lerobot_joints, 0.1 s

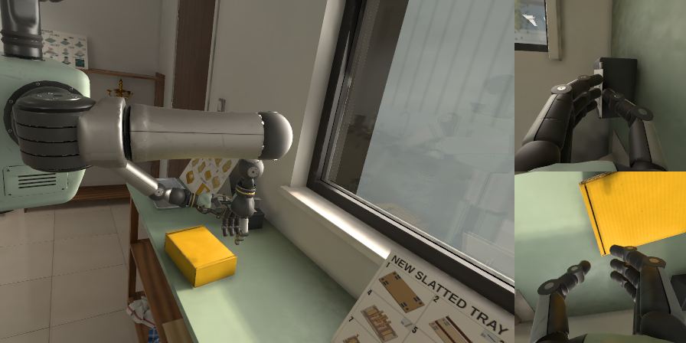R joints 95 23 -109 86 -72 9 77, 560 -114 158, -5 5 -100, 24 97 4, 29, tips 0 -24 145, 23 23 146, 0 23 147, -23 23 146. L joints 43 34 -80 58 21 14 65, 761 181 79, 84 -52 -17, -14 9 -99, 0, tips 0 12 145, 23 -6 147, 0 -6 147, -23 -10 146. Torso joints 835. Base. Camera -19 -787 669, 65 69 -31, 75 -64 15
{"right_j1.pos": 94.6, "right_j2.pos": 23.4, "right_j3.pos": -108.7, "right_j4.pos": 85.9, "right_j5.pos": -71.8, "right_j6.pos": 8.9, "right_j7.pos": 76.9, "right_grip.pos": 23, "right_thumb_x.pos": 0.0, "right_thumb_y.pos": -24.0, "right_thumb_z.pos": 144.7, "right_index_x.pos": 23.0, "right_index_y.pos": 22.8, "right_index_z.pos": 146.3, "right_middle_x.pos": 0.0, "right_middle_y.pos": 22.9, "right_middle_z.pos": 146.8, "right_ring_x.pos": -23.0, "right_ring_y.pos": 22.7, "right_ring_z.pos": 146.4, "left_j1.pos": 42.7, "left_j2.pos": 34.4, "left_j3.pos": -79.9, "left_j4.pos": 57.9, "left_j5.pos": 21.5, "left_j6.pos": 14.1, "left_j7.pos": 65.1, "left_grip.pos": 0, "left_thumb_x.pos": 0.0, "left_thumb_y.pos": 11.8, "left_thumb_z.pos": 144.6, "left_index_x.pos": 23.0, "left_index_y.pos": -5.7, "left_index_z.pos": 146.6, "left_middle_x.pos": 0.0, "left_middle_y.pos": -5.6, "left_middle_z.pos": 147.0, "left_ring_x.pos": -23.0, "left_ring_y.pos": -10.3, "left_ring_z.pos": 146.2, "t1.pos": 835.1, "forward.pos": 0.0, "left.pos": 0.0, "turn_left.pos": 0.0}

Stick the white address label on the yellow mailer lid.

{"right_j1.pos": 94.6, "right_j2.pos": 23.3, "right_j3.pos": -108.7, "right_j4.pos": 85.8, "right_j5.pos": -71.8, "right_j6.pos": 9.0, "right_j7.pos": 76.9, "right_grip.pos": 24, "right_thumb_x.pos": 0.0, "right_thumb_y.pos": -24.4, "right_thumb_z.pos": 144.8, "right_index_x.pos": 23.0, "right_index_y.pos": 22.4, "right_index_z.pos": 146.4, "right_middle_x.pos": 0.0, "right_middle_y.pos": 22.4, "right_middle_z.pos": 146.4, "right_ring_x.pos": -23.0, "right_ring_y.pos": 23.1, "right_ring_z.pos": 146.6, "left_j1.pos": 42.7, "left_j2.pos": 34.6, "left_j3.pos": -79.9, "left_j4.pos": 58.3, "left_j5.pos": 21.4, "left_j6.pos": 14.0, "left_j7.pos": 65.1, "left_grip.pos": 0, "left_thumb_x.pos": 0.0, "left_thumb_y.pos": 7.4, "left_thumb_z.pos": 144.7, "left_index_x.pos": 23.0, "left_index_y.pos": -4.2, "left_index_z.pos": 146.5, "left_middle_x.pos": 0.0, "left_middle_y.pos": -4.4, "left_middle_z.pos": 146.7, "left_ring_x.pos": -23.0, "left_ring_y.pos": -6.3, "left_ring_z.pos": 146.2, "t1.pos": 835.2, "forward.pos": 0.0, "left.pos": 0.0, "turn_left.pos": 0.0}
